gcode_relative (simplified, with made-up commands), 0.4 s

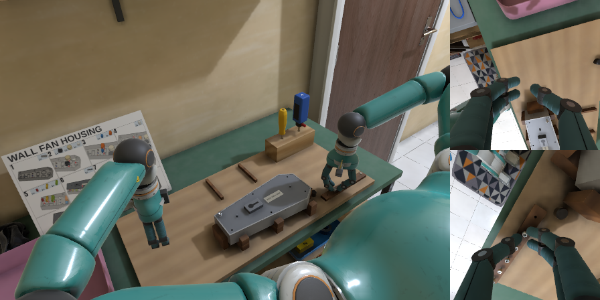R 362 -227 48, 2 2 -100, 82 57 3, 7, tips 0 -14 146, 12 11 147, -12 11 147. L 415 337 174, 0 0 -100, 95 -30 0, 16, tips 0 17 146, 12 -16 147, -12 -15 146. Base. Camera -51 397 736, 70 -38 -60, -53 -85 -7

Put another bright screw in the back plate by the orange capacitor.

T1 G91 G1 X0.0 Y0.0 Z0.0 A0.0 B0.0 C0.0 S0.0
T1 M100 (thumb) 0.0 3.1 -0.9
T1 M100 (index) 0.0 -1.9 -0.4
T1 M100 (middle) 0.0 -4.6 0.1
T2 G91 G1 X0.0 Y0.0 Z0.0 A0.0 B0.0 C0.0 S16.6
